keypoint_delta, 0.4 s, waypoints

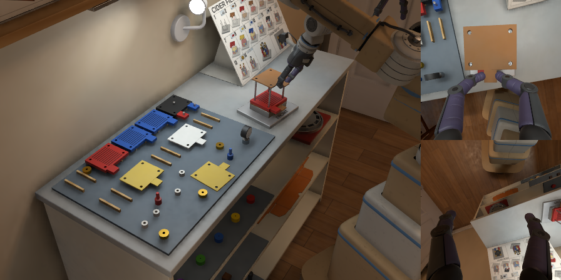R 568 604 1384, 0 100 0, -85 0 -52, 126, tips 0 -74 146, 0 74 147. L 232 739 1225, -29 93 22, 68 4 73, 16, tips 0 16 145, 0 -17 146. Base. Camera 871, 0 62 78, 100 0 0

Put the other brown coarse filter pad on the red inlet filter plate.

R500500500 L500518500490500489509501510t500465479i500551460 B500500500
